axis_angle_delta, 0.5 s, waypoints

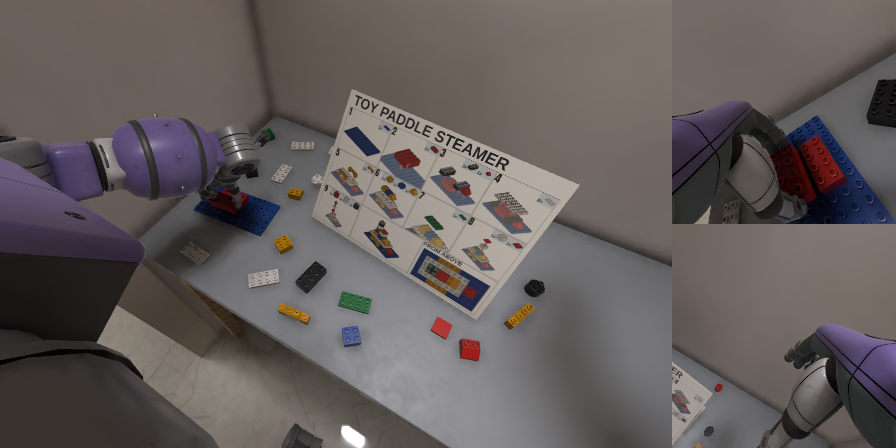R 494 -192 599, 0 0 -100, 100 0 0, 96, tips 15 -12 123, 21 106 124, 4 106 125, -13 107 122. L 397 494 55, 0 0 -100, 11 -99 0, 57, tips 15 -10 124, 23 -82 125, 6 -82 125, -10 -43 56. Base. Head 30 55. Camera 127 36 614, 50 29 -82, 50 -87 0

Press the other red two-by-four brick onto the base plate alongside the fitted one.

right rotation: -0.48 0.56 -0.67 0.2
left position: 0.0 0.8 -1.7; gripper: 4.3; thumb: 0.3 -3.7 -0.8; index: -0.1 2.0 -0.3; middle: -0.1 1.9 -0.4; ring: 0.0 0.0 0.0
base: 0.0 0.0 0.0
